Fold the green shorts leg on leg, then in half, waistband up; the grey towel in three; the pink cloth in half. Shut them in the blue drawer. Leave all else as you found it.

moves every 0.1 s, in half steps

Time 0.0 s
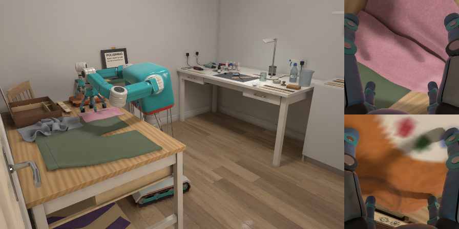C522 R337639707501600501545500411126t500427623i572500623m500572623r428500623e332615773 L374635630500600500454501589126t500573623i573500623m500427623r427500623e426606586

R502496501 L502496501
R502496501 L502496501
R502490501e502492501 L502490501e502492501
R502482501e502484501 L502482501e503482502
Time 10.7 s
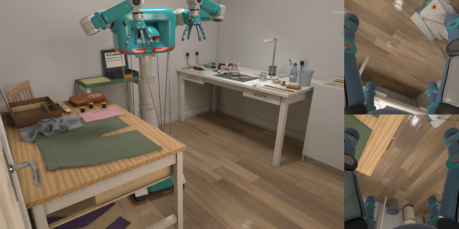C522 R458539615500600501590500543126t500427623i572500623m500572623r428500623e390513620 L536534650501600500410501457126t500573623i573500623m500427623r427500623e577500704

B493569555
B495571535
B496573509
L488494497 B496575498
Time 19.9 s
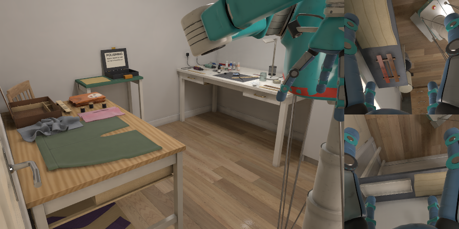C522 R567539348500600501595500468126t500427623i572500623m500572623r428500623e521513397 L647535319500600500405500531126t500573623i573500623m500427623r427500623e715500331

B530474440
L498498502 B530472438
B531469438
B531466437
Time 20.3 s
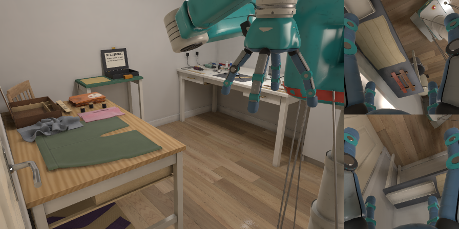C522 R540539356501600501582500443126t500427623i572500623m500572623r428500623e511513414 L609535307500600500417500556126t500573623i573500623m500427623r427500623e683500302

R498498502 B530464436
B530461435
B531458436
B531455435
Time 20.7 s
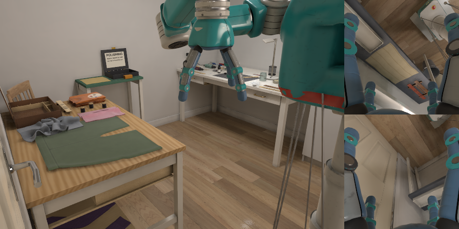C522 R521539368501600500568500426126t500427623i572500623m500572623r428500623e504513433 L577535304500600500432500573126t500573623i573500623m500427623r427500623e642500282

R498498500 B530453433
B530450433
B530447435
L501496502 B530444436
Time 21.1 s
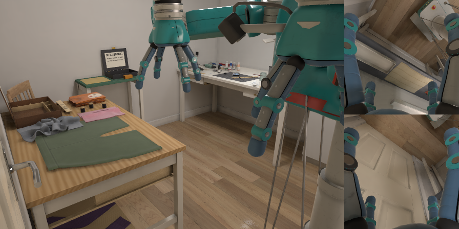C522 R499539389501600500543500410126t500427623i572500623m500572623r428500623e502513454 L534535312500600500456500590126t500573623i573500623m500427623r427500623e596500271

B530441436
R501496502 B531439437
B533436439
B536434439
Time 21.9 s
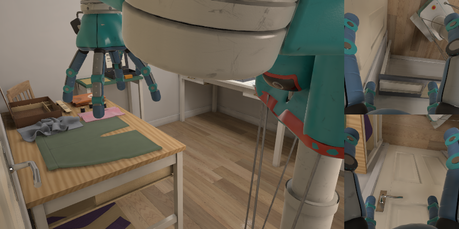C522 R480539436501600500495500400126t500427623i572500623m500572623r428500623e514513491 L473535351500600500504500600126t500573623i573500623m500427623r427500623e509500286

B535424447
B534422449
B533420449
B532418451
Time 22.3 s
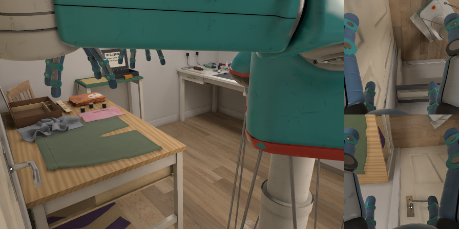C522 R477539459501600500473500404126t500427623i572500623m500572623r428500623e522513505 L452535377500600500526500597126t500573623i573500623m500427623r427500623e472500306

B530416454
R494500494 L493502496500500500500 B499499504
L492504477503498499500 B495498482
B498496487
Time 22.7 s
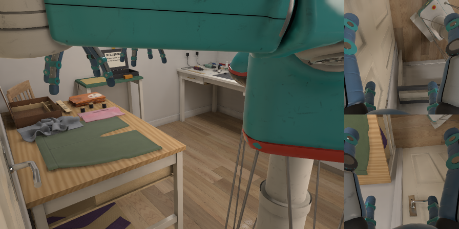C522 R478538458500600500474500403126t500427623i572500623m500572623r428500623e522513508 L453534376499600500525501597126t500573623i573500623m500427623r427500623e467500310

hold
hold
hold
hold
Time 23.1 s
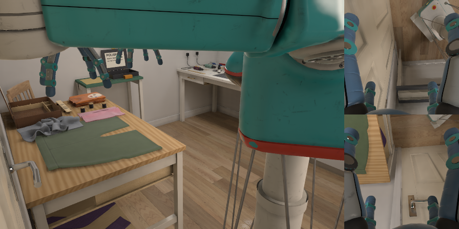C522 R475539457501600500476500403126t500427623i572500623m500572623r428500623e520513507 L452535374500600499523501597126t500573623i573500623m500427623r427500623e469500308

hold
hold
hold
hold
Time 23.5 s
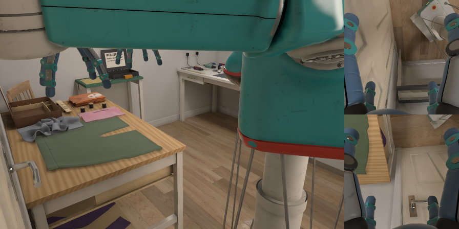C522 R474540458501600500475500403126t500427623i572500623m500572623r428500623e520513507 L451535375500600499523501597126t500573623i573500623m500427623r427500623e469500308

hold
B500500500
hold
hold
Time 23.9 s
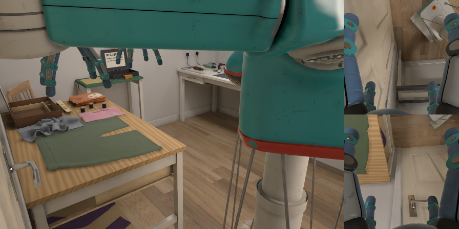C522 R474540458501600500475500403126t500427623i572500623m500572623r428500623e520513507 L451535375500600499523501597126t500573623i573500623m500427623r427500623e469500308

hold
hold
hold
E486500
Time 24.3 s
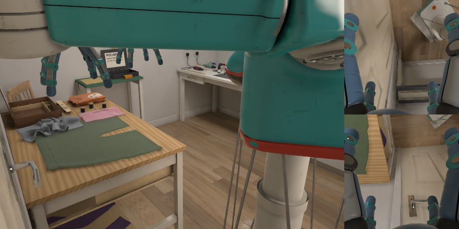C522 R475539458501600500475500403126t500427623i572500623m500572623r428500623e520513507 L452535375500600499523501597126t500573623i573500623m500427623r427500623e469500308

E458500
E426500
E405500
E405500
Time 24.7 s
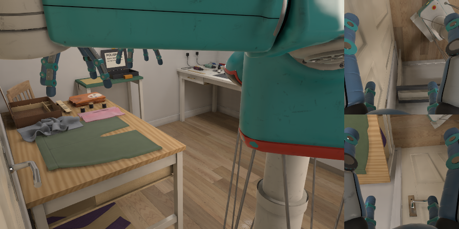C522 R474539458501600500475500403126t500427623i572500623m500572623r428500623e520513507 L451535375500600499523501597126t500573623i573500623m500427623r427500623e469500308

E427500
hold
hold
hold
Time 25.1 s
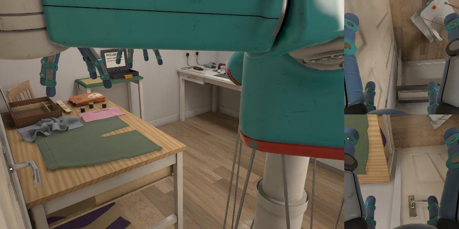C522 R474539458501600500475500403126t500427623i572500623m500572623r428500623e520513507 L451535375500600499523501597126t500573623i573500623m500427623r427500623e469500308

hold
hold
L502498500
L502498500500500500500
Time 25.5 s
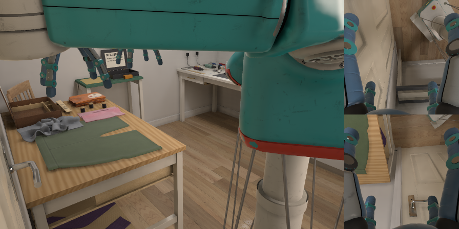C522 R474539458501600500475500403126t500427623i572500623m500572623r428500623e520513507 L451535375500600499523501597126t500573623i573500623m500427623r427500623e469500308

B500500498
B500500492
B500500482
B500500471
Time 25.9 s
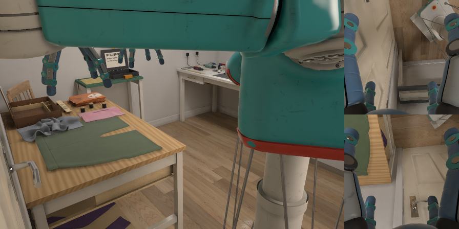C522 R477539460501600500473500404126t500427623i572500623m500572623r428500623e522513508 L451535378500600499526501597126t500573623i573500623m500427623r427500623e468500310

R502498502 L502496502 B500499462
L498498502 B500498454
B500497447
B500495441
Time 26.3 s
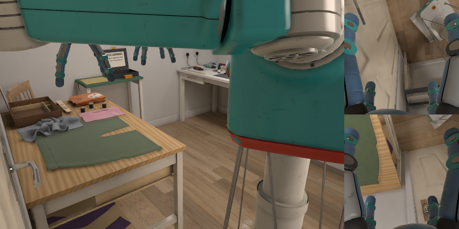C522 R487539472501600499459500409126t500427623i572500623m500572623r428500623e538513512 L450535395500600499539501592126t500573623i573500623m500427623r427500623e458500323

R500498500 B500494436
B499491432
L501498502 B498489429
R503496501 B498486427
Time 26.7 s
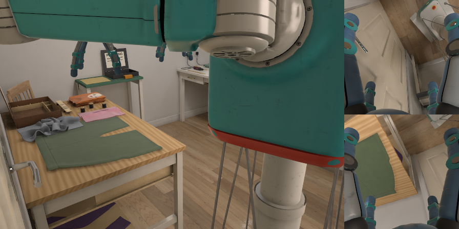C522 R503540485501600499443500418126t500427623i572500623m500572623r428500623e563513515 L452535416500600499556501583126t500573623i573500623m500427623r427500623e445500347

B498483424
B498480424
B497477425
R502496499 B497474426
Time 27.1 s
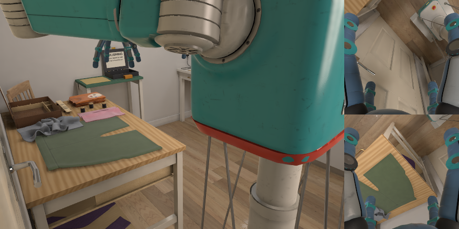C522 R526540497500600499425500434126t500427623i572500623m500572623r428500623e591513512 L460535442500600499574501567126t500573623i573500623m500427623r427500623e437500377

B497471429
B497468433
B497465437
B497462438
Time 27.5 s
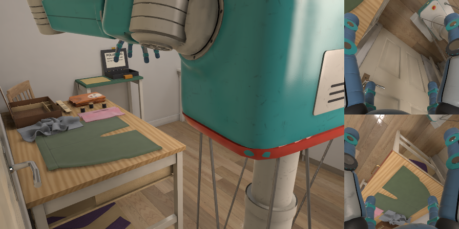C522 R548539503500600499413500451126t500427623i572500623m500572623r428500623e615513503 L472535463499600499587501550126t500573623i573500623m500427623r427500623e435500404

B498460443
L501496498 B500458444
B501456448
B503454461
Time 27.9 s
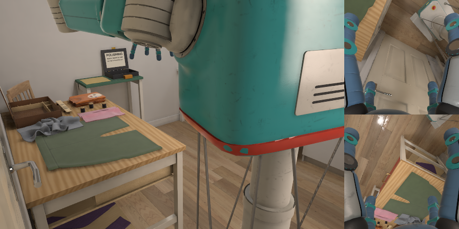C522 R565540503500600499406500466126t500427623i572500623m500572623r428500623e630513494 L484535476499600499593501536126t500573623i573500623m500427623r427500623e438500422

B505453466
L500496496 B506451482
R501500503 B506449510
B509449517
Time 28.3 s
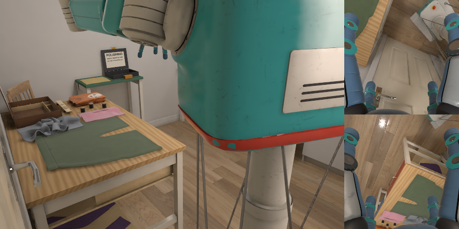C522 R572540504500600499404500472126t500427623i572500623m500572623r428500623e638513489 L489535483499600499596501529126t500573623i573500623m500427623r427500623e440500433

R495494491 L496496490 B520450520
R503496499 B535451544
L500502511 B546453566
R488502513 L487504510 B555454579
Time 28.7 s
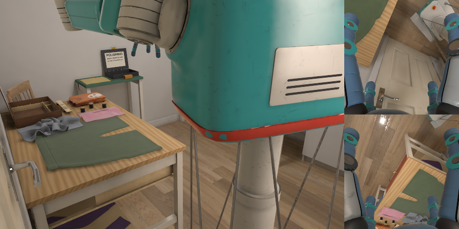C522 R561540518500600499406500467126t500427623i572500623m500572623r428500623e630513503 L479535492499600499594501535126t500573623i573500623m500427623r427500623e434500439

R491498500 B559456587
B558459583
B552462576
R501496498 B543464566
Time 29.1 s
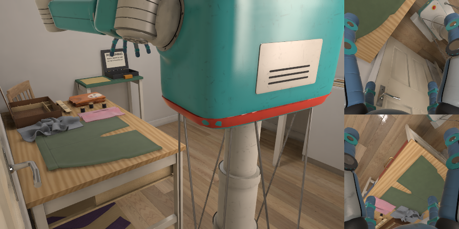C522 R535540537500600499412500452126t500427623i572500623m500572623r428500623e605513534 L459535498500600499587501549126t500573623i573500623m500427623r427500623e423500439

B531465553
hold
L510492490
R507494488
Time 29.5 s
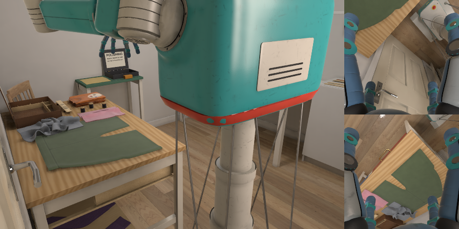C522 R525539538500600499416500445126t500427623i572500623m500572623r428500623e591513544 L452535492500600500583501556126t500573623i573500623m500427623r427500623e419500431

hold
L500500510
hold
hold
